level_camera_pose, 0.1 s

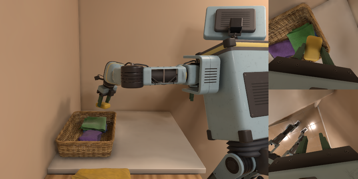R 410 388 1475, 1 100 0, 12 0 99, 40. L -172 374 1245, -28 93 23, 62 -1 79, 52. Base. Camera 1337, 1 22 97, 100 -3 0
R603597619501600500512500599040 L457594561472593523562499579052 B500500500

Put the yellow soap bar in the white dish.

L453594548468593517545499589039
